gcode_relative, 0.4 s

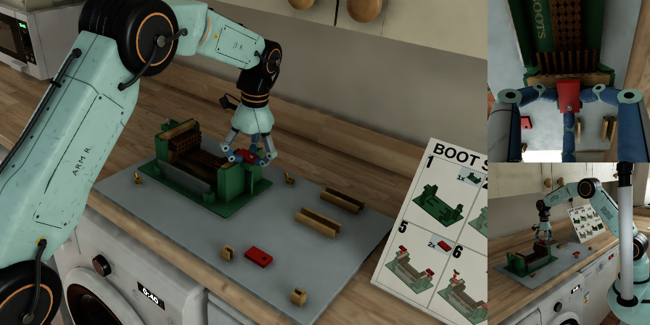R 561 63 113, -1 5 -100, 84 -54 -4, 34, tips 0 -25 132, 21 13 131, -21 12 132. Base. Camera -124 -482 658, 65 54 -53, 64 -77 2

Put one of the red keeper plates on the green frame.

G91 G1 X0.0 Y0.0 Z0.7 A0.0 B0.0 C0.0 S48.7
M100 (thumb) 0.0 -8.0 2.7
M100 (index) 8.9 3.7 2.5
M100 (middle) -6.4 3.3 0.7
